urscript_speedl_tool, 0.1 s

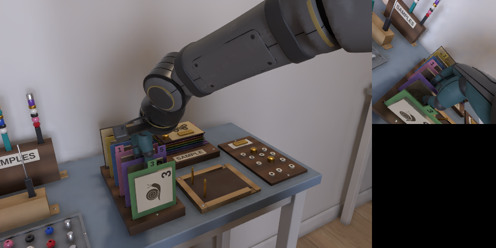R -84 286 468, -2 100 3, -47 -4 88, 20, tips 13 23 104, 17 56 105, 3 56 105. Base. Camera 399, -1 40 92, 100 2 0

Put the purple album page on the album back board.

speedl(in_tool([0.000, 0.000, 0.000, 0.00, 0.00, 0.00]), a=5)
rq_move(217)
set_thumb([0.000, 0.011, 0.000])
set_index([0.000, -0.015, 0.000])
set_middle([0.000, -0.012, 0.000])
set_base([0.000, 0.000, 0.00])
